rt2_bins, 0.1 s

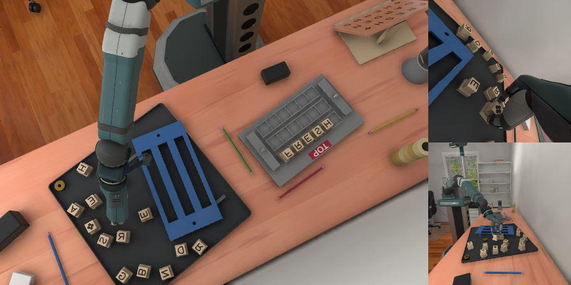R 558 593 820, 30 -6 -95, 32 95 4, 14, tips 16 25 125, 15 63 125, 6 43 73. Base. Camera 346 768 1849, -10 -22 -97, -90 44 0

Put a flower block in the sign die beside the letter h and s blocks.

0 118 130 140 128 129 131 227 128 128 128 128 128 128 128 128 128 128 128 128
